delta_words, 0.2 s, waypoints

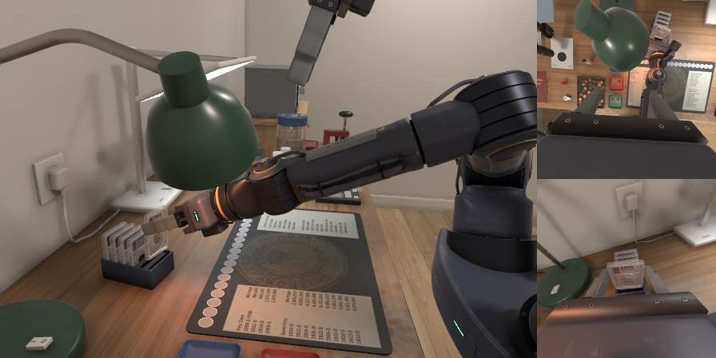R -178 298 606, -88 41 25, 32 10 94, 63. L 38 29 447, -32 95 0, 13 5 99, 84. Camera 415, 1 33 94, 100 -3 0

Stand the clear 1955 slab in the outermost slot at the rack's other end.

R left 1 down 4 near 1 tipaway 0 close 6 L right 0
